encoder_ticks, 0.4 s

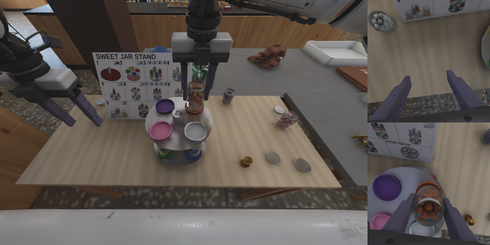R joints 108 17 -89 87 -73 97 71, 453 -38 233, 0 0 -100, 0 -100 0, 57. L joints 125 68 -113 118 -75 93 48, 381 315 189, 0 0 -100, 0 -100 0, 76. Torso joints 355. Base. Head 0 53. Camera 144 0 496, 60 0 -80, 0 -100 0
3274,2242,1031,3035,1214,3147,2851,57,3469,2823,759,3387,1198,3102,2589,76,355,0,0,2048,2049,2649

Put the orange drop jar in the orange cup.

3257,2246,1021,3048,1200,3129,2855,47,3469,2823,759,3387,1198,3102,2589,76,355,0,0,2048,2048,2648
